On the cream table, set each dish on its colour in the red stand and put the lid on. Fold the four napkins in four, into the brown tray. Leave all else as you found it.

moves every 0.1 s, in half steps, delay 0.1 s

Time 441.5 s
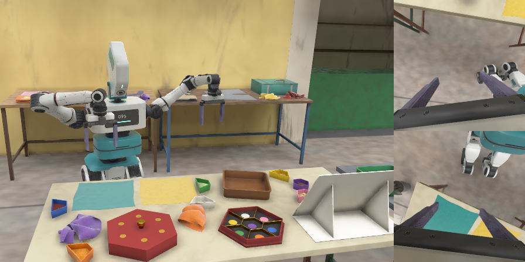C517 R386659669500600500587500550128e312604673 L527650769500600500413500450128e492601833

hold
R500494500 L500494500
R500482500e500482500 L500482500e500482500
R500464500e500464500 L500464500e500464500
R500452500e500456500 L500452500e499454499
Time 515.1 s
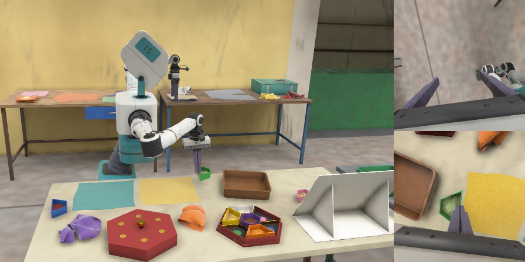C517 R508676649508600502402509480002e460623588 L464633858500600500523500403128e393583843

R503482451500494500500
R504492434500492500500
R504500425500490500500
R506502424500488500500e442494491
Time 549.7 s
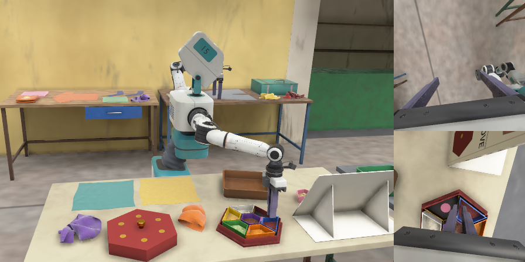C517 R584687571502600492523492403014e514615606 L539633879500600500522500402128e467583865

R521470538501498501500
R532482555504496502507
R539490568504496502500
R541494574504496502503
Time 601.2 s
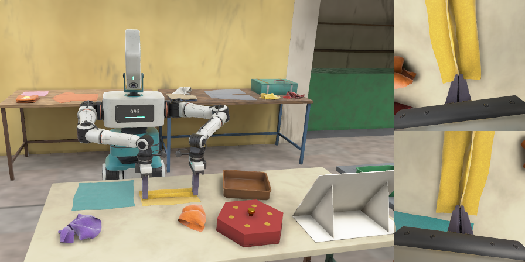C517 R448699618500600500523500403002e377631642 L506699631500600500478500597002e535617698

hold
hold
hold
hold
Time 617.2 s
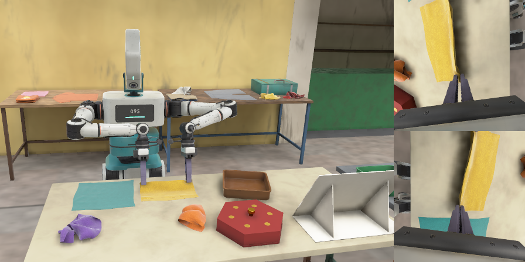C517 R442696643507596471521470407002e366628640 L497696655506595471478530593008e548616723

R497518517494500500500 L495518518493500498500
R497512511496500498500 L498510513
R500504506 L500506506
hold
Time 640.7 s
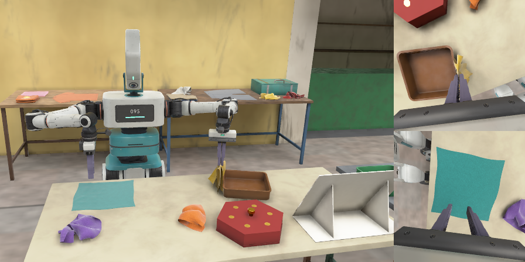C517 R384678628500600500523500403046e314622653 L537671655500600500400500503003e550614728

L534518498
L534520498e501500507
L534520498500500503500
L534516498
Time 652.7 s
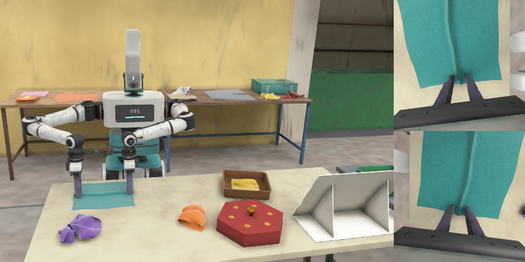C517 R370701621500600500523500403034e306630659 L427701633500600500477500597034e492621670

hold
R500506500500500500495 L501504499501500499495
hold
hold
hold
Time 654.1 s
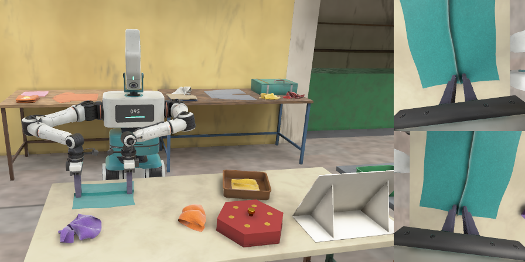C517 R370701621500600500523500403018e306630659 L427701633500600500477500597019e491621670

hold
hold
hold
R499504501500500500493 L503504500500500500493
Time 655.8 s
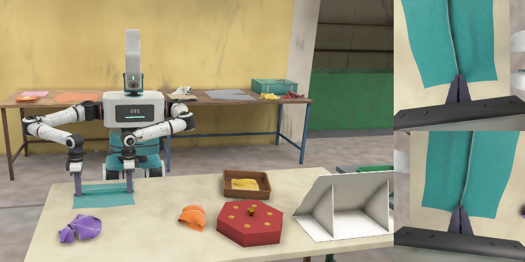C517 R370701621500600500523500403002e306630659 L427701633500600500478500597002e491621670

R499498501 L501498501
R499492501 L501490501
R500478500 L501476499
R500464500 L501466499500498500500
R499458499 L500460500
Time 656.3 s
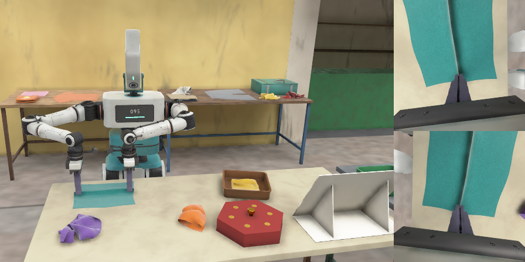C517 R370696621500600500523500403002e306629659 L427696633500600500477500597002e492619670

R500458500 L500458500
R500456500 L501454499e504474504
R500454500 L503454500e501468504
R501452499499502501500 L503452500
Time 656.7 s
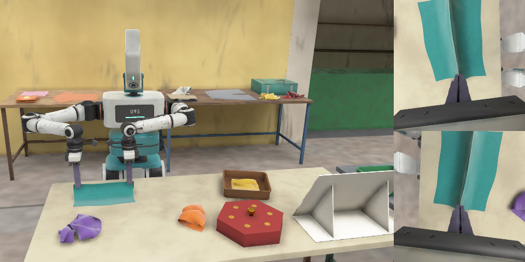C517 R370686621500600500523500403002e306625659 L427686633500600500477500597002e492613671

R503450497 L504450499
R504448496 L506448497
R506448497 L506448497
R509450495e515476489 L510450496
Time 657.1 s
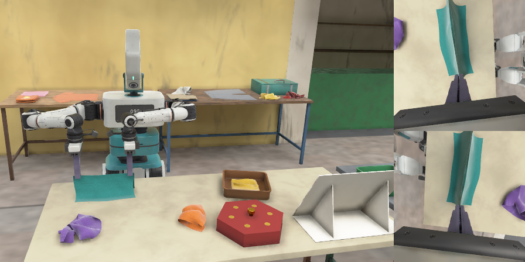C517 R371675620500600500522500402002e308622658 L428675633500600500477500597002e492608672

R516454494e516478488 L516456494
R527466491e526482481 L527466491501500501500
R542476486 L543476487
R554486482 L556486484
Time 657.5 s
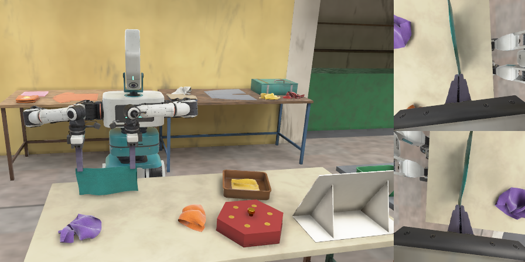C517 R377667618500600500522500403002e314617653 L434667631499600500477499597002e496605674

R560492482 L561492484
R562494481 L561494484e535494514
R560492480 L562492481
R560492480 L562492481
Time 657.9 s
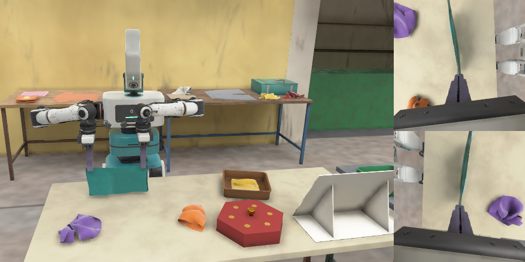C517 R391665614500600500522500402002e326616647 L448665627499600501477499597002e504604677

R562494481 L563494483
R562494481 L564494484
R562492481 L563494483
R559492481 L559494484
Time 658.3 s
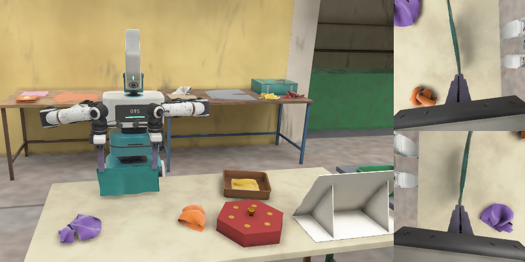C517 R405663610500600500522500402002e339614642 L462664623499600501477499597002e510605679

R553494484 L554494485
R539496489 L541496489
R523498492 L526496492
R509500495 L510498496
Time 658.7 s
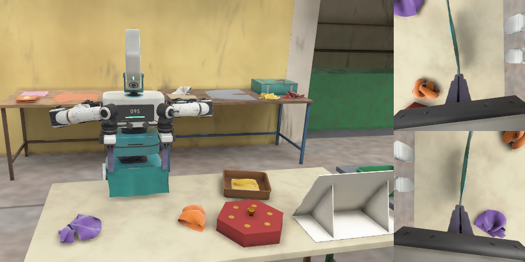C517 R414662607500600500522500403002e349613641 L471663620499600501477499597002e514606681

hold
R500500500
L501500501499500499500
hold
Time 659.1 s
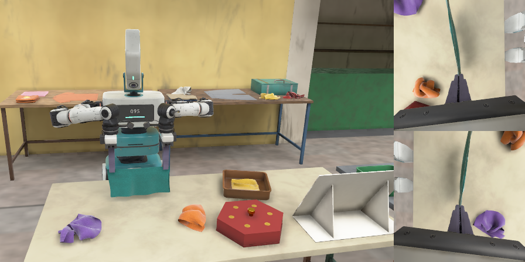C517 R414662607500600500522500402002e349613641 L471663620500600500477500597002e514606681

hold
hold
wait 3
R500506497 L500506497
R500512497 L502512496e496496498
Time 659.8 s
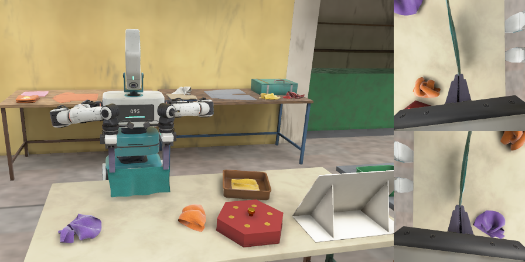C517 R414663607500600500522500402002e349613641 L471663620500600500477500597002e514606681

R500522500 L499520499
R497528506500498500500 L498524504
R495526515 L495528515
R493524525 L493526525
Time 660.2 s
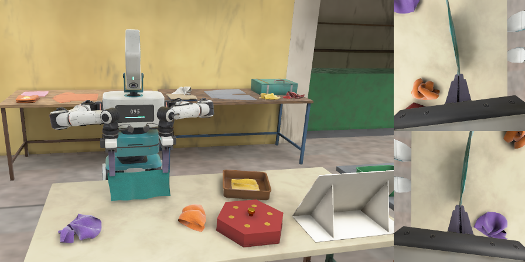C517 R414668608500600500523500403002e347616641 L470668621500600500477500597002e515607682

R492522532 L493522534499500499500
R490520536497500500500 L493518537497500497500
R492518538496500498500 L493518537496500498500
R492518535496500498500 L492520535494500500500
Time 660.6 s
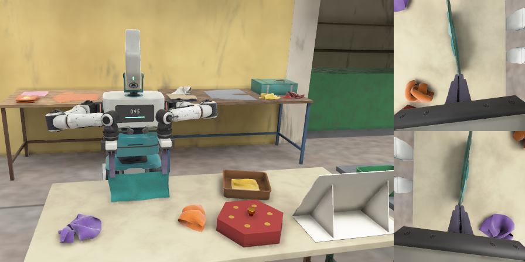C517 R412673616501600497523497403002e341618641 L469672629501600497477503597002e520608685

R492522532494500500500 L492522532494500500500
R493524531493500498500 L493524531493500498500
R493526528492500497500 L495526530492500497500
R492528529492500497500e474504508 L492528529492500497500
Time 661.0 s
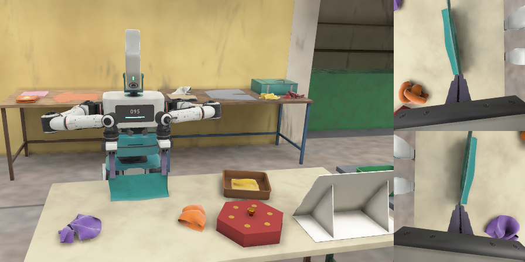C517 R410678623502600492523491403002e336621643 L467678636502600491477509597002e525610688

R493528528490500498500e479506506 L493528528492500497500
R493526528490500498500e483512505 L493528528490500498500
R493528528490500498500e483514505 L493528528490500498500
R493528528492500497500e486510505 L493528528490500498500
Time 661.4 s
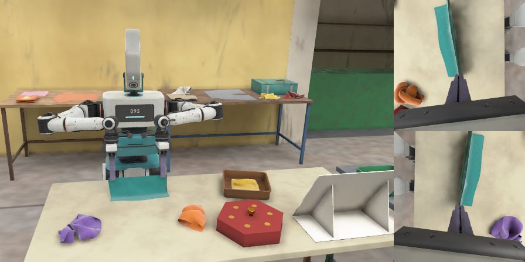C517 R409684629504599484523483404002e331623644 L466684642504599484477517596002e528612690

R493528528493500498500 L495528530493500498500
R493528528490500498500 L493526528493500498500
R493528528490500498500 L493528528490500498500e508504506
R493528528492500497500 L493528528490500498500
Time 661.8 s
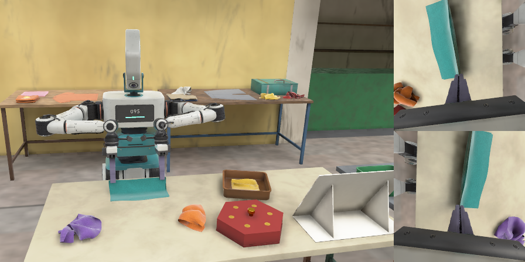C517 R407690635506597477522476406002e329626645 L464690648506597477477524594002e529614692

R493528528492500497500 L493526528492500497500
R493526528490500498500 L493528528492500497500
R493526528492500500500 L495526527490500498500
R495524524493500498500 L495524524492500500500
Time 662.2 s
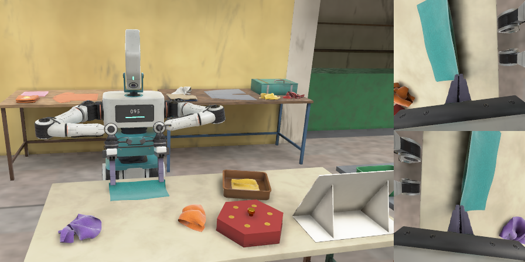C517 R406696641507595470522469407002e328629646 L463696654507595470478531592002e529617691

R495518518494500500500 L496518520496500498500
R497510511496500498500 L497510511
R498506504 L498506504499500499500
hold
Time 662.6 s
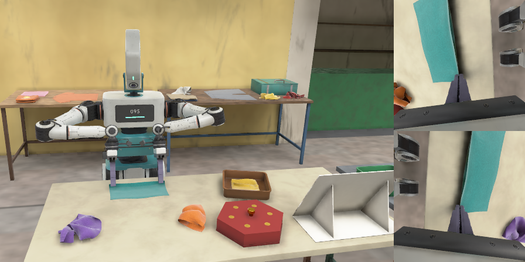C517 R405699644508594467521466408002e327631646 L462699657508594467478534592002e529618690

R500500500
hold
R500498500500500500510 L500500500500500500510
R500500500500500500505 L500498500500500500505
R500500500499500501510 L501498501500500500510
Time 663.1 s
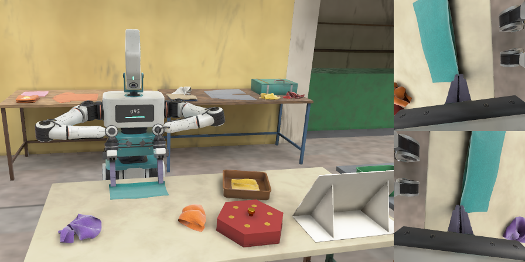C517 R405699644508594467521466408002e327631646 L462699657508594467478534592011e529618690

R500498500
R500496500500500500519 L500498500500500500509
hold
R500498500500500500507 L500496500500500500521
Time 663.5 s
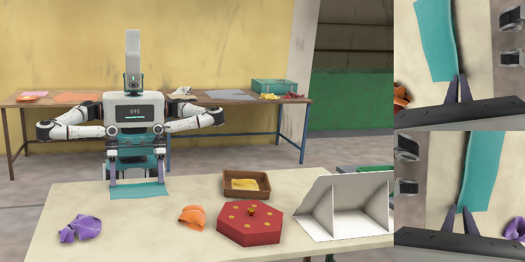C517 R405699644508594467521466408021e328631646 L462699657508594467478534592021e529618691

R500492503 L499492501
R498484504 L498484504
R498472507 L498472507
R497462508500500500503 L498462510500500500503
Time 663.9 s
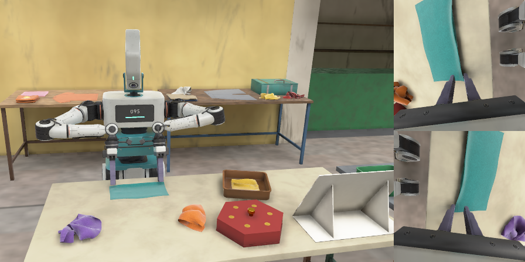C517 R405695645508594467521466408028e328629646 L462695658508594467478534592028e529616691

R495460507503498500500 L497460508501496501500
R492462500506498503500 L494464503506492503503
R484472485510496505500 L492474494510486505500
R478480471514492503505 L489484485512480508503
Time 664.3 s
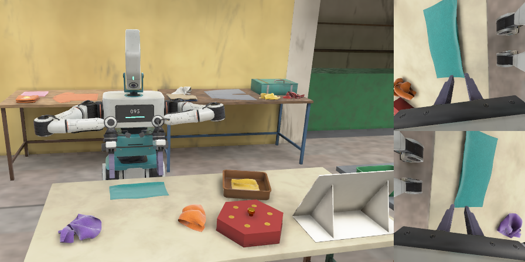C517 R403687645507595471524470408031e325625647 L461687659508596471472530591034e529612691

R476486462517492503500 L488490478514476509500e483490488
R476488459517492506503 L488492476515474508503e484494485
R475488458517492506500 L488494476515474508500e482500484
R473488457517492506503 L487496477517474509503
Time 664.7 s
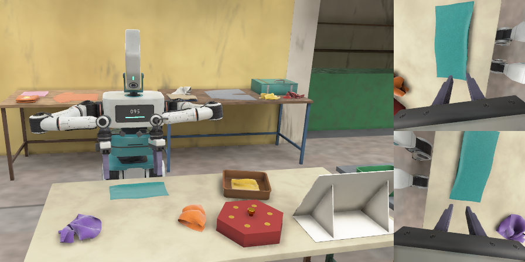C517 R397684636505599484531483406039e319623650 L458685654506599484453517587040e525611688

R473490459517490506500 L487494477517472509500
R473490459515490505500 L488492476515472508500
R476490459513492505500 L487494477512472508500
R479490462510492505500 L485496478510472507500
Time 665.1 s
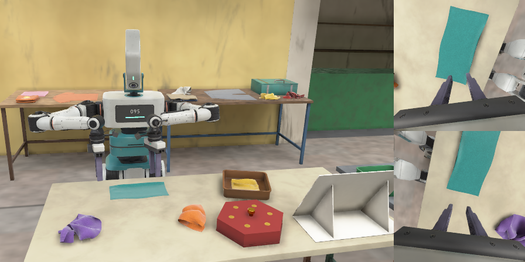C517 R392682627502600496538496407042e319622650 L455684649502600497435504576043e521613685

R481492465507490505500 L484500482507472505500
R484492468503488503503 L482502484501470501503
R487494471500488500500 L481502485500468500500
R487494471500490500500 L484502485500468500500
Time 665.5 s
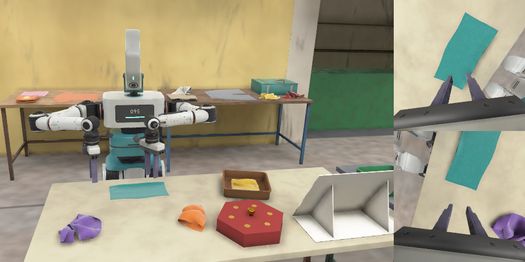C517 R388680620500600500545500411045e320622649 L451684645500600500419500559043e517613681

R485494473499490501500 L482502487500468500500
R488494473499490501500 L482502487499468501500
R487496471500490500500 L482502487499468501500e483496491
R487496471500490500500 L482502487500468500500e479492489
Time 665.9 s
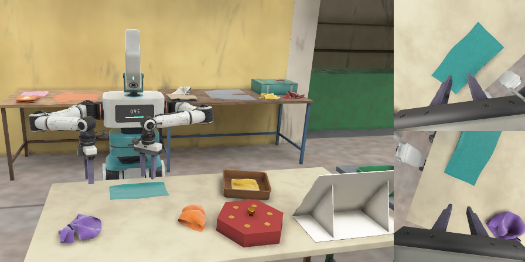C517 R385679614500600500552500415045e320621649 L447685642500600500407500537046e513613679

R485494473500490500500 L481502485500468500500
R488494473499488501500 L484504485500468500500
R488496473499488501500 L484504485500468500500
R487496474500490500500 L482502487500468500500
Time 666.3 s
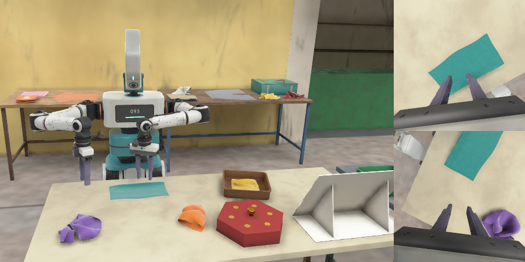C517 R382678607499600500559500420045e321621649 L443685639500600500401500513046e508613677

R485494473500490500500 L482502487500468500500
R487494471499490499500 L482502487500468500500
R488494473500490500500 L482504487499470501500
R490496477500490500500 L483502488499472501500
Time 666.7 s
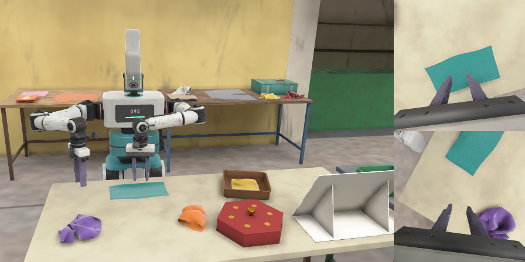C517 R379676601500600500565500424045e322620648 L439686636500600500401500489046e504613675

R492496483499492501500 L489502491500480500500
R495498488 L493500495500488500500
R497498494 L497500497500494500500
hold
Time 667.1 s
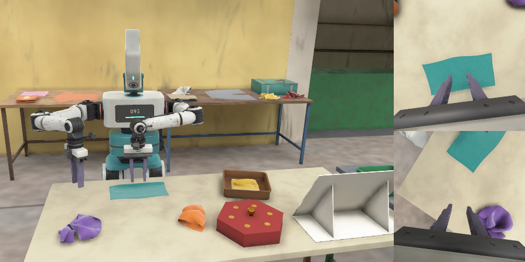C517 R378676599499600500568500427045e323620648 L438686634500600500403500478046e502614674

hold
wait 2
L500508503
L500516506e500500500
Re499494501 L497530508
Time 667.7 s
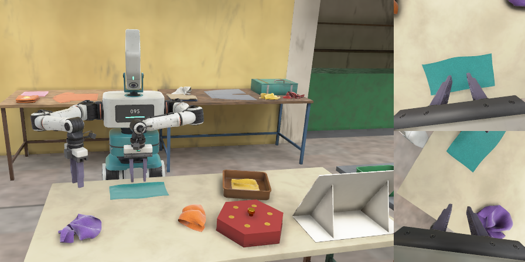C517 R378676599499600500568500427045e323620648 L438687635500600500402500478046e502614674

L497538511499498499500
L497542511
L497538508
R500502500 L500528506
